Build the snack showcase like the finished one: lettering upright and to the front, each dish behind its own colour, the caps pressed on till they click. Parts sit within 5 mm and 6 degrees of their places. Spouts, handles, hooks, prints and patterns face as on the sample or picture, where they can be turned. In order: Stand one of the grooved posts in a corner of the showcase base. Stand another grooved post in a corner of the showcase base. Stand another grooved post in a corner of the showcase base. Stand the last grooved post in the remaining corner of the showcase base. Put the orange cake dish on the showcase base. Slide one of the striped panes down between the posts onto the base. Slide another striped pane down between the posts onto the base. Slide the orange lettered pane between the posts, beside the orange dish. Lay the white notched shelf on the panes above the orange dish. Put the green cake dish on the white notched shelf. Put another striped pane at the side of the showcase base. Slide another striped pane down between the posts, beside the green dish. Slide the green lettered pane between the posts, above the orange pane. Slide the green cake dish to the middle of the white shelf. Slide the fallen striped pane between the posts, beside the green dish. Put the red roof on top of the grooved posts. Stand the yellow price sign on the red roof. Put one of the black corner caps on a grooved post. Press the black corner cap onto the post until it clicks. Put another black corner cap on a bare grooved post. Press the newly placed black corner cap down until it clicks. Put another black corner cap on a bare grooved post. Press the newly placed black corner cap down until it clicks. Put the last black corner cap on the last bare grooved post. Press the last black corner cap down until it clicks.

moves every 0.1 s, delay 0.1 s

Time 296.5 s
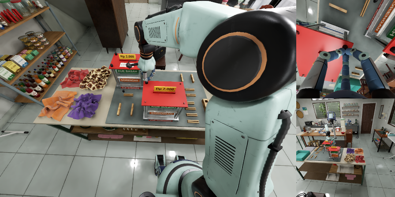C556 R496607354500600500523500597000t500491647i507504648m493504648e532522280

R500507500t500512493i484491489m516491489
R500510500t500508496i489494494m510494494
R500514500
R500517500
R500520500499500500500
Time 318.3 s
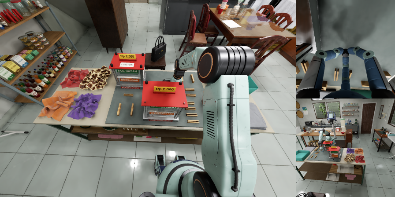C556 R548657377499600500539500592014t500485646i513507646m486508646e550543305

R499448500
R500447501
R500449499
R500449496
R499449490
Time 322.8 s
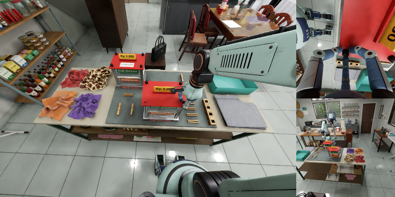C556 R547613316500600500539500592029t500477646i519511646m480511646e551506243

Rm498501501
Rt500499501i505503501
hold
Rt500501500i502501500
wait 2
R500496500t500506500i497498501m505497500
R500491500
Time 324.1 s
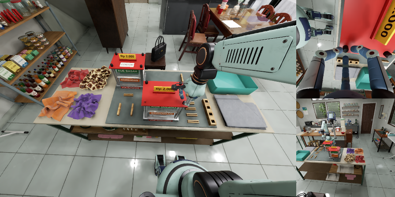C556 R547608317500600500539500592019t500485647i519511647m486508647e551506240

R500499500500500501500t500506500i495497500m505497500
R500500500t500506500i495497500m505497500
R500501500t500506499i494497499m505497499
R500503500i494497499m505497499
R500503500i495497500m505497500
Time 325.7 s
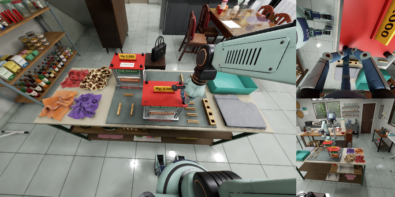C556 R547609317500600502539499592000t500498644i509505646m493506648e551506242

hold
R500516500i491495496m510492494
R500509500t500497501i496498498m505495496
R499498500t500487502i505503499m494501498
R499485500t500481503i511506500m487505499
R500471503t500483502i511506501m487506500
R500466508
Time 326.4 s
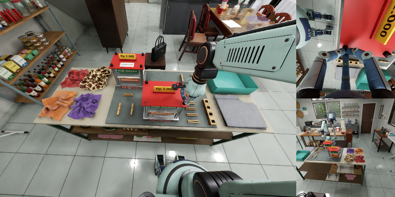C556 R547605317500600500539500592016t500483646i514508646m487507646e551505238

R499474517t500496500
R499483522
R499489519
R499492511
R500496504
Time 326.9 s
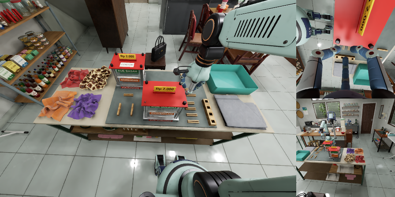C556 R546593325500600500539500592030t500477647i519511647m480511647e551506243

R500499501
hold
hold
hold
B500500501
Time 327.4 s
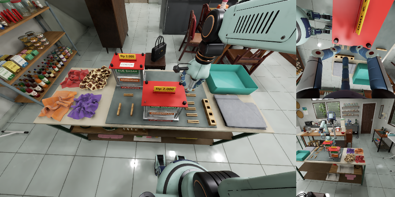C556 R546593326500600500539500592030t500477647i519511647m480511647e551506244

B500501506
B499503513
B499504520
B499505526
B499506533
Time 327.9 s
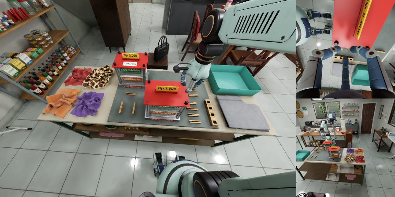C556 R546593326500600500539500592030t500477647i519511647m480511647e551506244

B499508539
B499509545
B499510550
B498510556
B498511561
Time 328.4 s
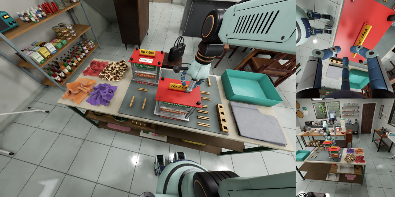C556 R546593326500600500539500592030t500477647i519511647m480511647e550506243

B498512564
B498513568
B497514572
B497515576
B497515579
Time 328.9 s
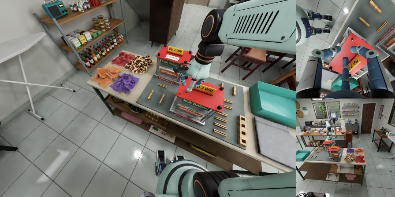C556 R546593326500600500539500592030t500477647i519511647m480511647e549506243

B497515580
B497515581
B497516582
B497516583
B497516583
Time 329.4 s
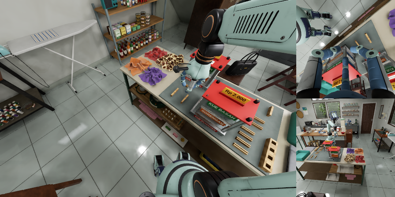C556 R546593326500600500539500592030t500477647i519511647m480511647e549506244

B497515582
R501500500500500500500 B497515581
B497515580
B498515578
B498514575
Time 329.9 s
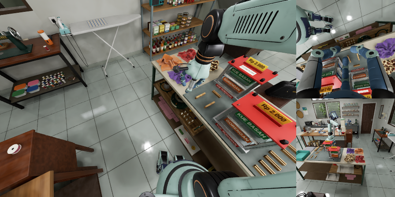C556 R547593326500600500539500592030t500477647i519511647m480511647e551506244

R500500500 B497514572
B497513567
B498512564
B498511559
B498511555
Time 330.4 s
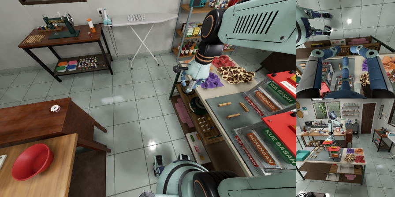C556 R546593326500600500539500592030t500477647i519511647m480511647e550506244

B499509548
B499508544
B499507539
B499506532
B499505524
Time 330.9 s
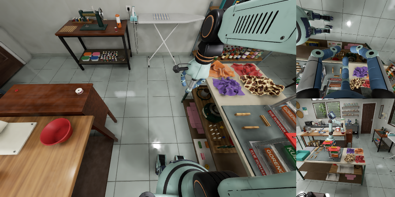C556 R546593326500600500539500592030t500477647i519511647m480511647e551506244

B500504517
B500502511
B500501505
hold
hold
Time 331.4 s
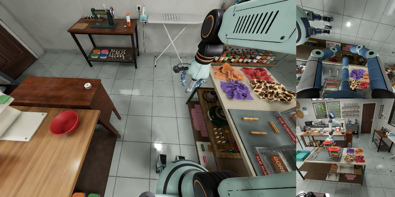C556 R546593326500600500539500592030t500477647i519511647m480511647e550506244

hold
B501500500
B504500500
B510500500
B516500500
B522500500
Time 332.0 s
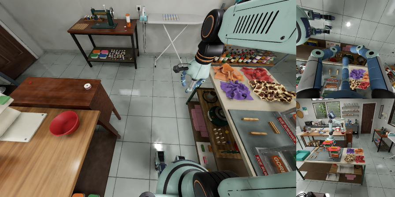C556 R546593326500600500539500592030t500477647i519511647m480511647e551506244

B527500500
B532499500
B537499499
B542499499
B546500500
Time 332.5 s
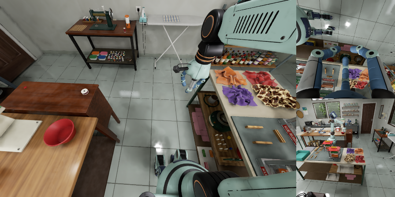C556 R546593326500600500539500592030t500477647i519511647m480511647e551506246

B551500500
B553499499
B557499499
B560499499
B564499499
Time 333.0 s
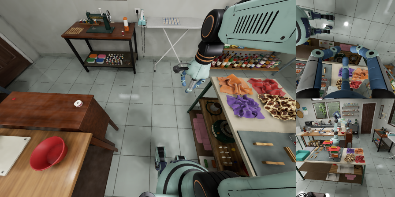C556 R546593326500600500539500592030t500477647i519511647m480511647e551506247

B567499499
B569499500
B571499500
B571499499
B572499499
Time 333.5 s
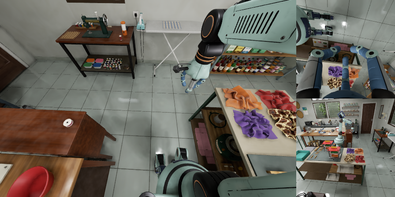C556 R546593326500600500539500592030t500477647i519511647m480511647e551506247

B573499499
B574499499
B574499499
B571499499
B571499499
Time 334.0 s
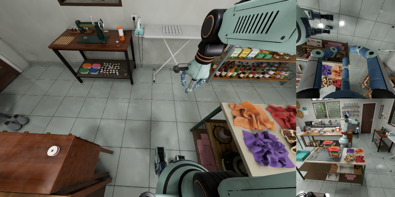C556 R546593326500600500539500592030t500477647i519511647m480511647e551506247

B569499499
B567499499
B566499500
B562499500
B559499499
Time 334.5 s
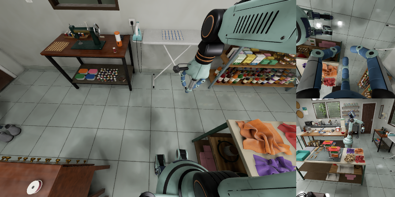C556 R546593326500600500539500592030t500477647i519511647m480511647e551506247

B555499499
B551500499
B547500500
B543499500
B538499499
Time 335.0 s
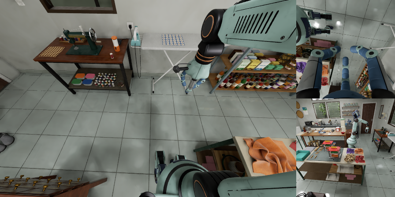C556 R546593326500600500539500592030t500477647i519511647m480511647e551506246

B533500499
B528500500
B522500500
B517500500
B512499500
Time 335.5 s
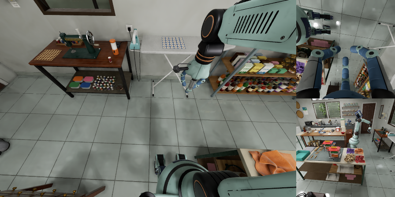C556 R546593326500600500539500592030t500477647i519511647m480511647e551506244

B506499500
hold
hold
hold
hold
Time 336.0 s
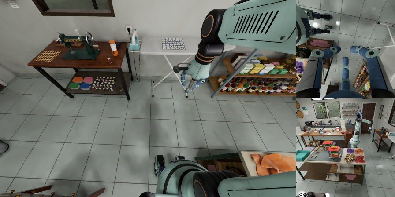C556 R546593326500600500539500592030t500477647i519511647m480511647e551506244

hold
B501500499
B504500497
B508500493
B514500489
